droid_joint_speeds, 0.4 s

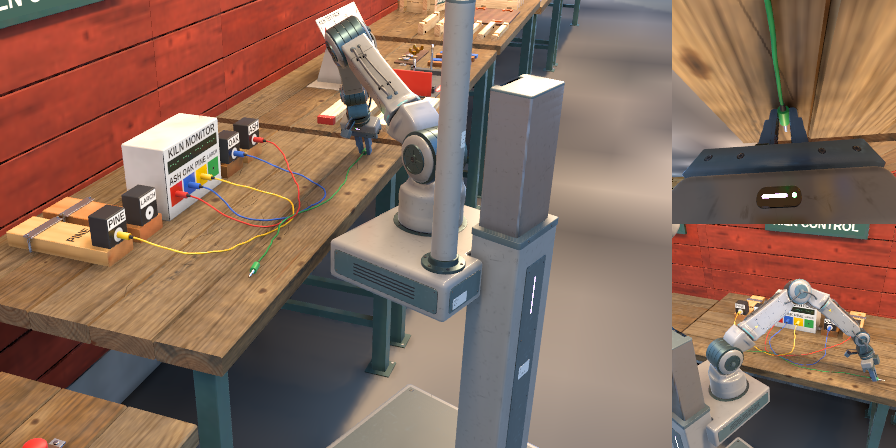R joints 13 57 -32 85 22 25 25, 583 -412 15, 13 -40 -91, 95 32 -1, 14. Torso joints 518. Base. Camera -841 1357 856, 59 -68 -43, -75 -66 0

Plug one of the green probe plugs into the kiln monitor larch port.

[0.07, -0.37, 0.17, 0.12, -0.16, 0.06, -0.43, 1.00, 0.000, 0.000, 0.000, 0.000]
